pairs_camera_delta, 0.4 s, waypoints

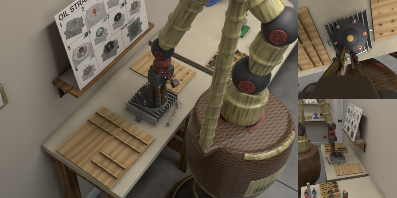R 40 1 1612, -3 64 77, 76 -49 44, 17. Camera 1329, 3 -64 -77

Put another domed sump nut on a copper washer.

position x=+17 y=-60 z=+20 rotation rx=+0.1 ry=-1.9 rz=-2.4 grip=+3
